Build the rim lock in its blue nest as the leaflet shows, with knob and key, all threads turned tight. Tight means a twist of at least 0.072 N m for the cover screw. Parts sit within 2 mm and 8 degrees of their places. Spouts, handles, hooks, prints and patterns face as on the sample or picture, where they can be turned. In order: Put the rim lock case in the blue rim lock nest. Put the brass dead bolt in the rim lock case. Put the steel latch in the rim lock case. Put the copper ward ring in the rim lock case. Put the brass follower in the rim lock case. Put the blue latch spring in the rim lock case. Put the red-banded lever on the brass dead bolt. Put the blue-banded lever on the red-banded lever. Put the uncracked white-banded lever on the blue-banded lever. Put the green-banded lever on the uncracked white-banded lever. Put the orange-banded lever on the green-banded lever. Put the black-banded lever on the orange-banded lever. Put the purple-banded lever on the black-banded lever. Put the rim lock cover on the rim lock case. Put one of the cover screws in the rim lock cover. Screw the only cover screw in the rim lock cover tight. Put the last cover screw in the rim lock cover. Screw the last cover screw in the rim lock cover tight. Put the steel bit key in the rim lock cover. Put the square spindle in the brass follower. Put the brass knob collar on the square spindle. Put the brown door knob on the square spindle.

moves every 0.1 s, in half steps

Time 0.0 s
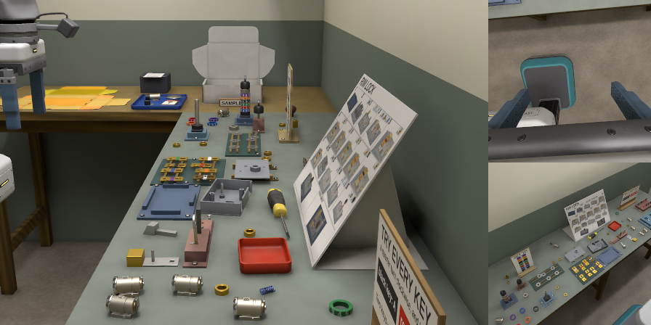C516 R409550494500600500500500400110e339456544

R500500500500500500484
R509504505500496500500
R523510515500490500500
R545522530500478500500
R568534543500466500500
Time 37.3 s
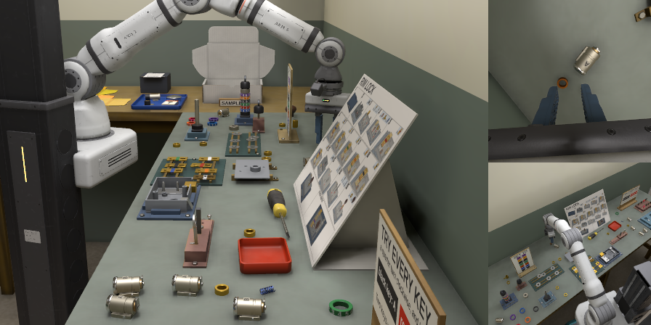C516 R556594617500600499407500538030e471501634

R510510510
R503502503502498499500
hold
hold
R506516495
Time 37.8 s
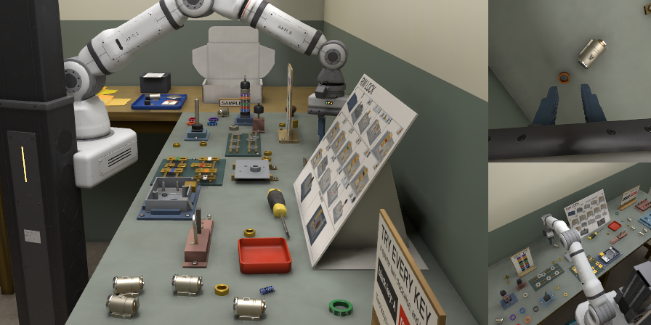C516 R558596619500600500406500535030e472503635

R511534491
R509548492
R506546495
R500538497
R500524497
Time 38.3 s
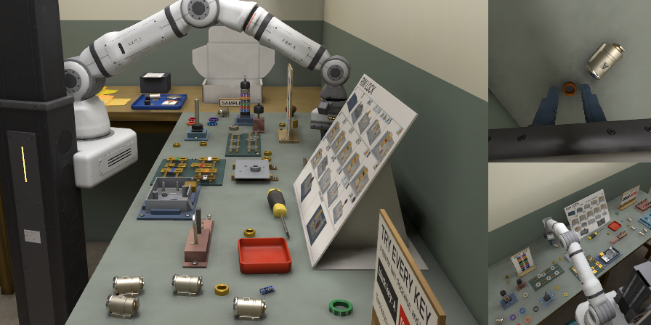C516 R560606617500600500406500535030e476509633

R500512500
hold
hold
R500500500500500500470
hold
hold
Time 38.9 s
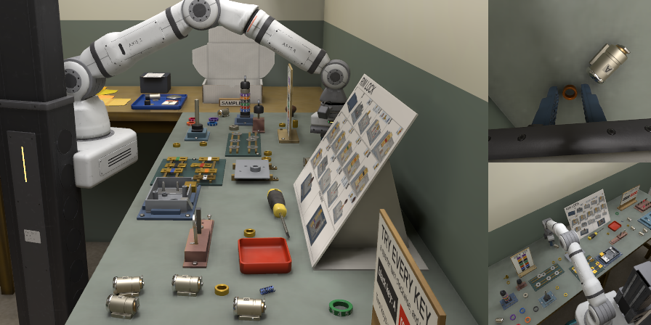C516 R560608617500600500406500535028e476510633

hold
hold
hold
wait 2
R499478498
R492458496
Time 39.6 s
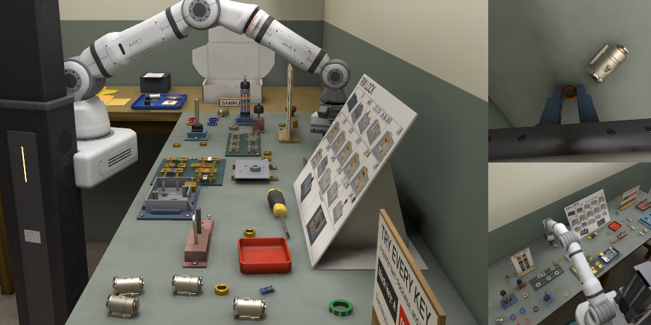C516 R560608617500600500406500535019e476509633

R468438480500498500500
R437434461500494500500
R409448442500490500500
R395472434498490501500
R388492429500490503500
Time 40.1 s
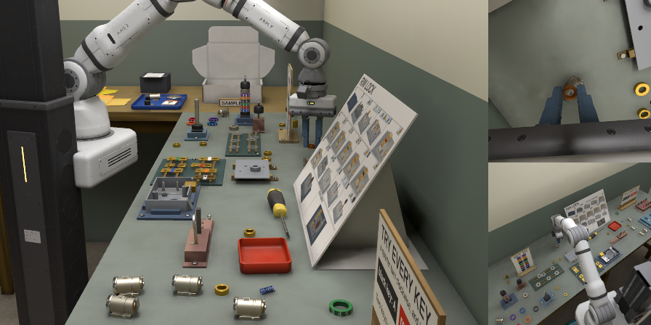C516 R545594608501600500405501531019e462491629

R387498427501488502500
R385498428500488500500
R385498428498488501500
R385498428498488501500
R387500427500488503500
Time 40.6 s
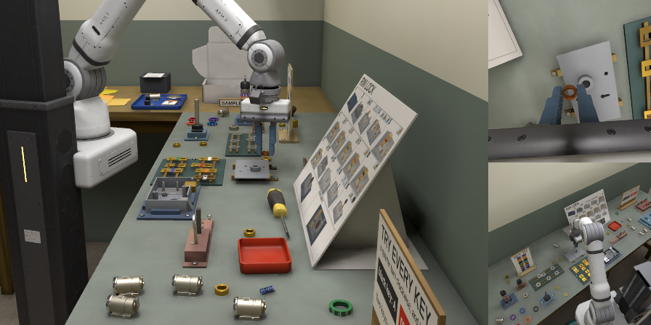C516 R512593586501600500402501519019e445478621

R388498429500488503500
R388498429500488500500
R387498427500490500500
R387500427498490501500
R388500429498488501500
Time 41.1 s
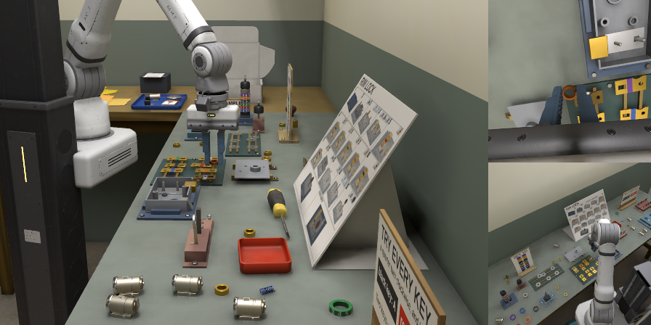C516 R482593567501600500400501509019e430472613

R391502429498488501500
R403506437500490503500
R422512448500492503500
R451520468
R476524483
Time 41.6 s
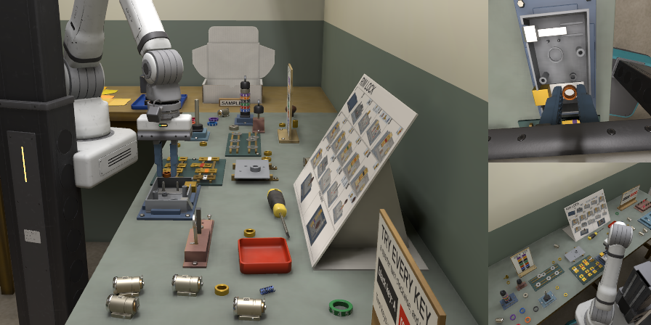C516 R459595552500600500400500501019e420472606

R492516493
R499506498
hold
hold
hold
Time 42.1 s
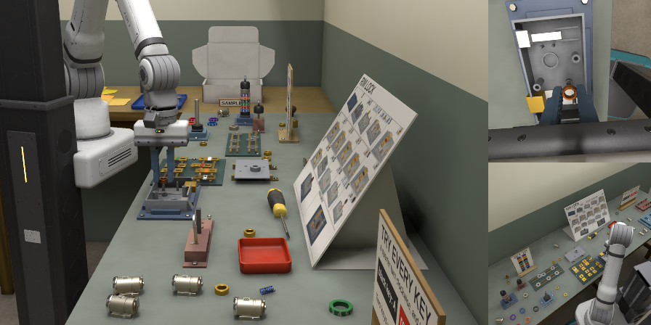C516 R458598551500600500400500501019e421472605

R500500500500498500500
R503504500
R503508500
R500514500
R500518500499500498500
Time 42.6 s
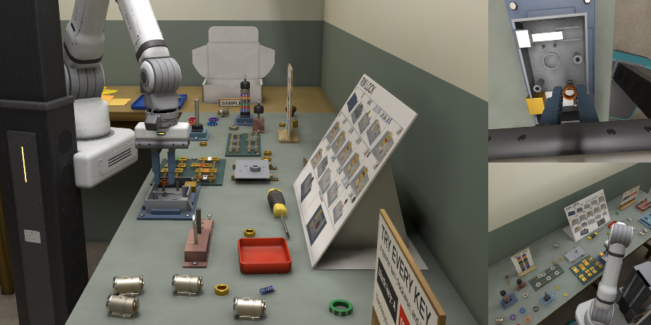C516 R458599551500600500400500500019e421473604

R500522500
R500524500
R500526500
R500520500
R500512500
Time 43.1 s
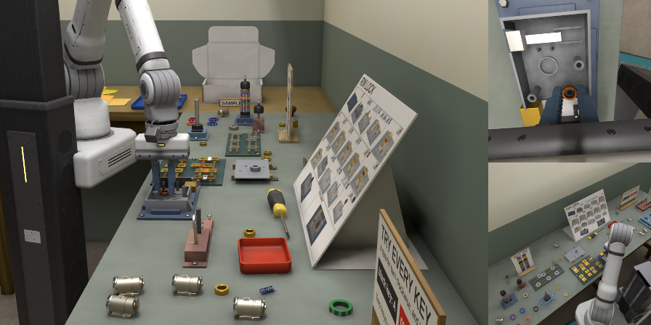C516 R458605551500600499400500500019e423476601

hold
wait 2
R498500501500500500510
R498500501500500500503
hold
hold
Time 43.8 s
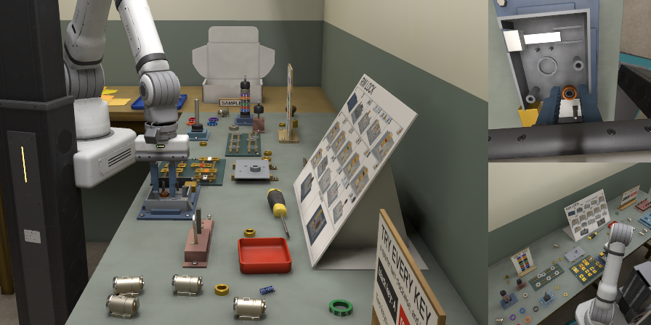C516 R458606551500600499400500500024e423476601

hold
hold
hold
R500480500
R501458502
R500432503
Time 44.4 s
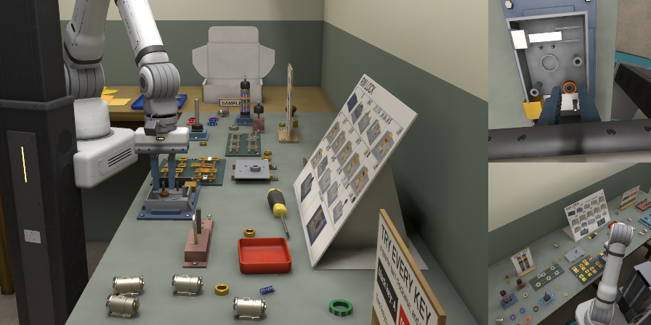C516 R458602551500600499400500500022e422474603

R499414506500498500506
R501394517501490502500
R503384536501482502500
R506392565500468500500
R508414592500456500500
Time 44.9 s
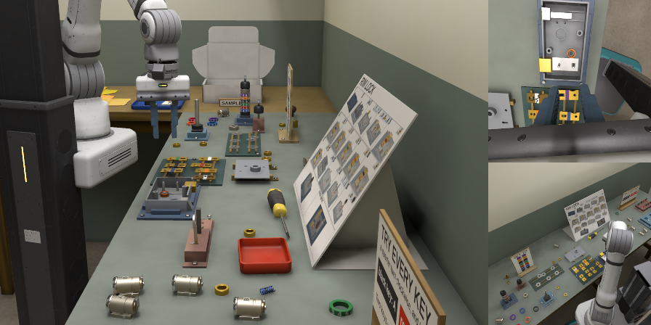C516 R459573561500600499402500482028e412463620

R510450613500444500500
R511480628501436502500
R512496632501434502500
R513500634503434500500
R510502633503434500500
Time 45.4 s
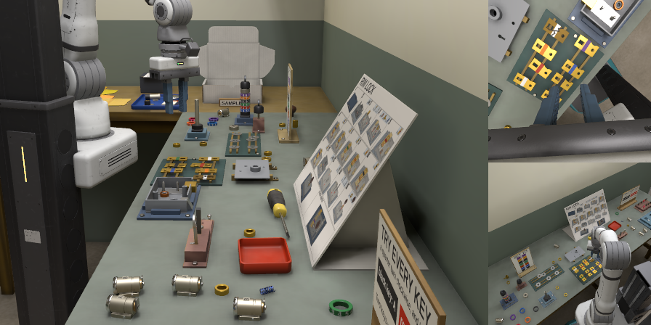C516 R462568595500600499427500431028e401457641

R510502633501434502500
R512500635500434500500
R513502634502434499500
R512502632503434500500
R513502634503432500500
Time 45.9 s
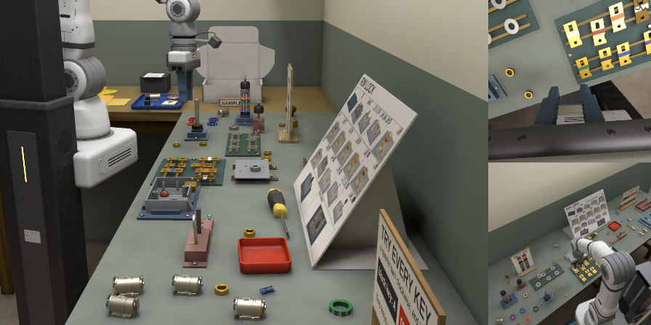C516 R464568630500600499479499402028e391456650

R513500634503432500500
R512502635503434500500
R514502635503434500500
R519502634502432499500
R525500632502432499500
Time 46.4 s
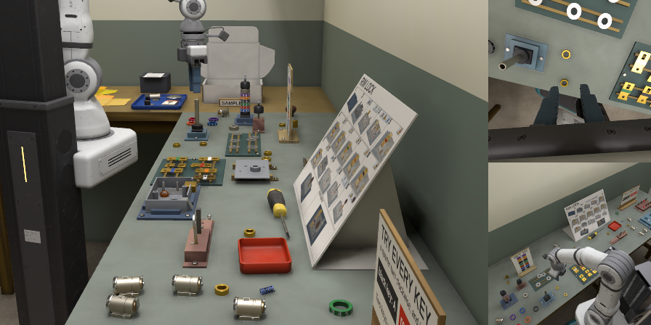C516 R468568665501600499540499408028e391456651

R532500631501432502500
R542502628501430502500
R555502625503428500500
R569502617503428500500
R583502608503430500500
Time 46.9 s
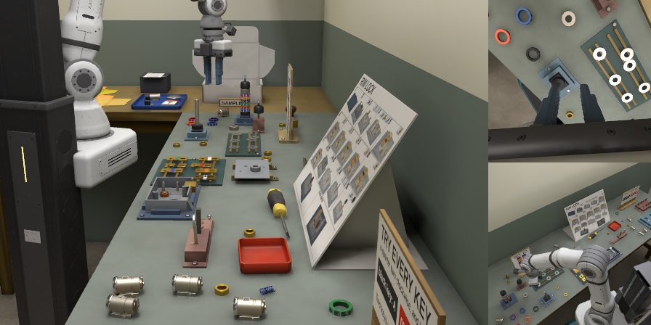C516 R481568697500600499587500450028e409458660

R598502595502434499500
R608502579502438499500
R622502561500444500500
R629502547500448500500
R630502536502452499500
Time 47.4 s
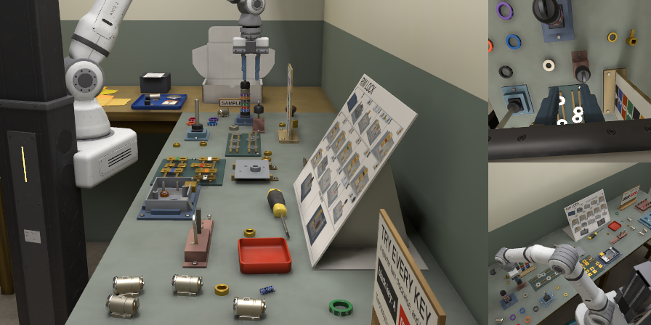C516 R507567714500600499600500497028e433469674

R626506529502456499500
R624522526502458499500
R620542527502460499500
R597566521502468499500
R568586514500478497500
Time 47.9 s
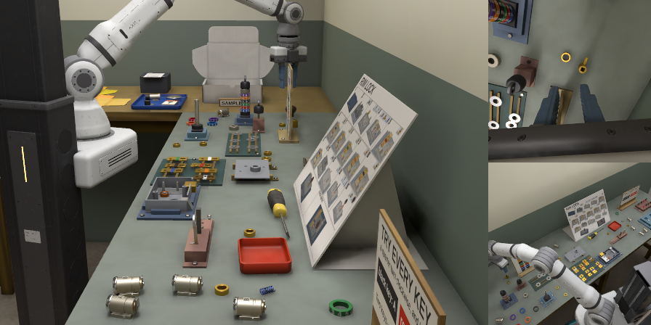C516 R539577722500600500594500535028e457489683

R540592508500488497500
R524588504502494499500
R511568501500498500500
R504546499
R500522500
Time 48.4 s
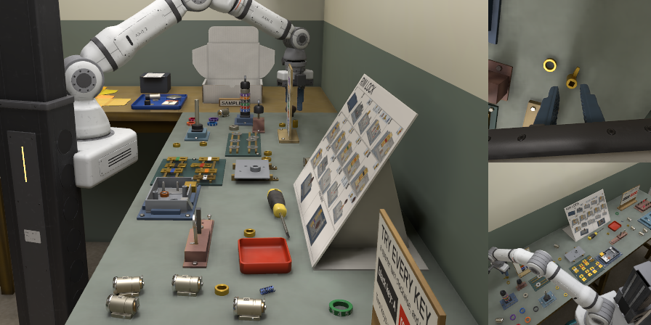C516 R543594723500600500592500539028e465501686

hold
R500500500
hold
R500502500
R503512500
R507524499500502500500
R506534498
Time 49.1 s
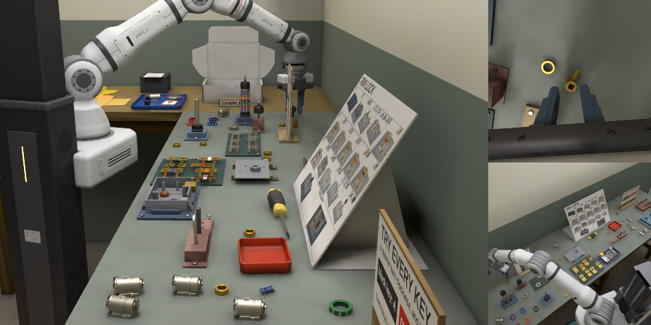C516 R544598723500600500592500539028e466503687

R502536499
R500528500
R501518502
R500508500
hold
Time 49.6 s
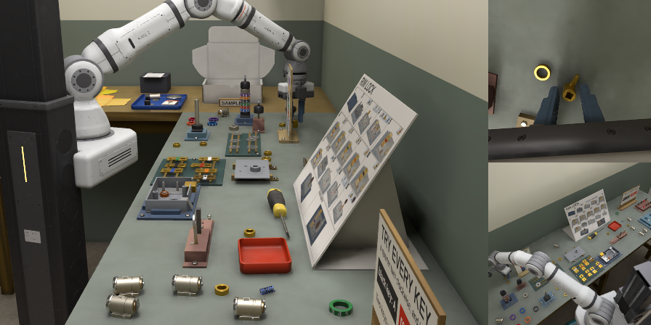C516 R544605723500600500592500538028e468506687

hold
R500500500500500500472
hold
hold
hold
hold
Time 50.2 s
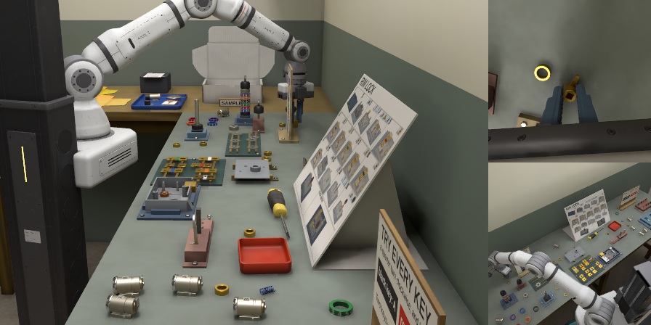C516 R544605723500600500592500538017e468506687

hold
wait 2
R500480500
R499458498
R496428498
R493410498500502500500
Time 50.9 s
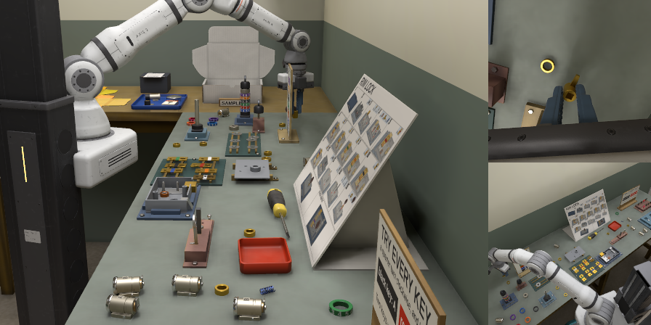C516 R544594723500600500592500538017e466502686

R486400496500504500500
R477402493500506500500
R461404487500512500500
R445412483500516500500
R419430476500524500500
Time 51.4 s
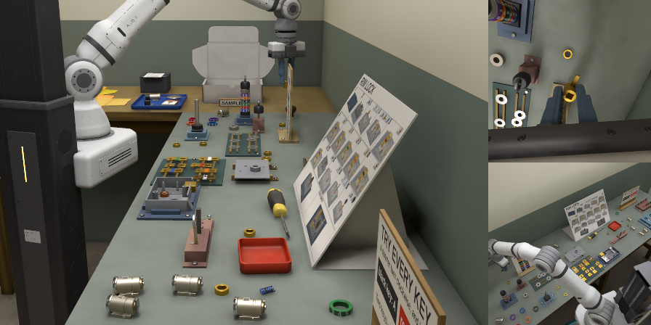C516 R534569720501600500596499528017e454486682

R395452469501530502500
R382474462501536502500
R378492457498538501500
R380502451498540501500
R382502441500544503500
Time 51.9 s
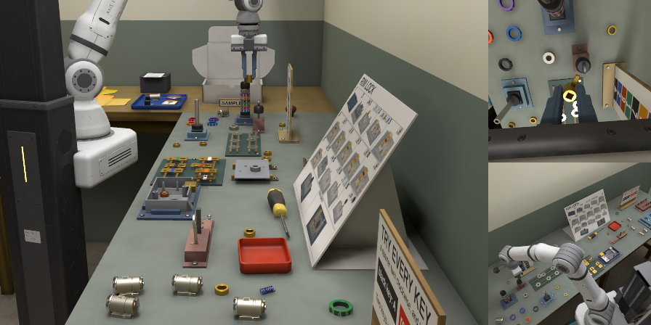C516 R503565708501600500600499494017e430467671

R390500427500548503500
R398500418500550503500
R408500409500554500500
R418500399500556500500
R432500388498556501500
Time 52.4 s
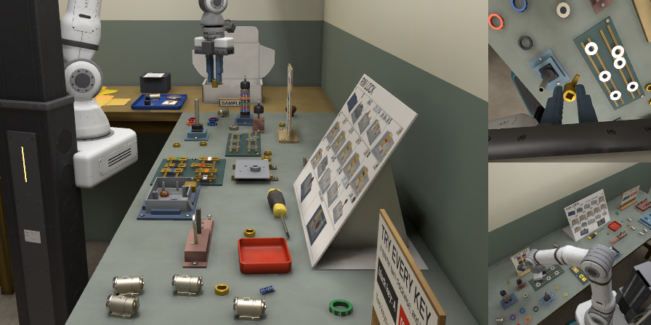C516 R480565687501600501588499453017e406457658

R445502382500556503500
R457502378498556501500
R469500373498556501500
R481498371498556501500
R489500370498556501500
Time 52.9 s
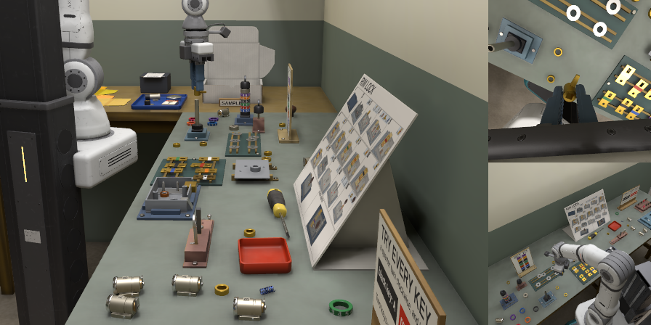C516 R469565652500600501549501413017e391456651

R492500367497554500500
R494500366497552500500
R497500366498552501500
R497500366498554501500
R497500366497554500500
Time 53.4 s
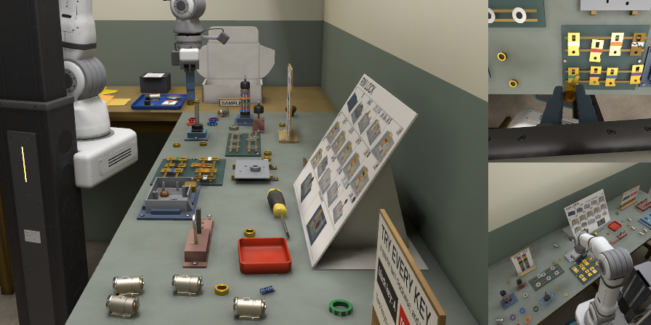C516 R468565617500600501503501400017e395456649

R497498366497554500500
R496500364498554501500
R496500364498554501500
R496500364498552501500
R496500364498552501500
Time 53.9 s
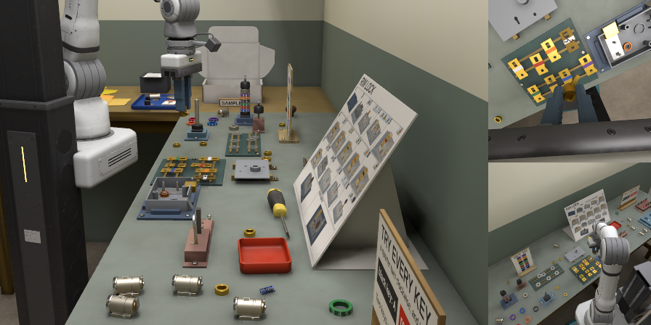C516 R466565583500600501455501411017e405458637

R494500363498554501500
R494502363497554500500
R495518367497552500500
R497540376500548500500
R496570397500540500500
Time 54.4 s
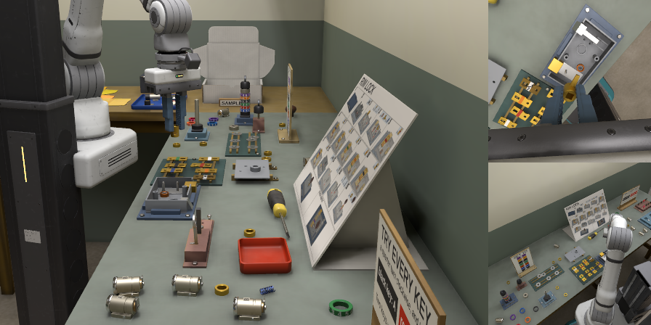C516 R465571550500600501420501440017e415465617

R497594423498530501500
R499600454497518500500
R503592475497508500500
R501568489
R500544497500502500500
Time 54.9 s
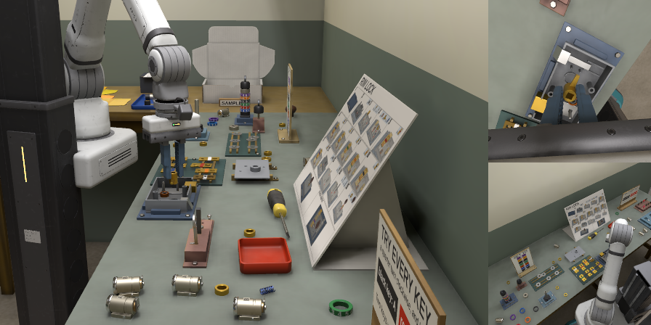C516 R465593541500600500414500450017e423475601

R500520500
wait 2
R500500500
hold
R500502500500498500500
R498502501503496500500
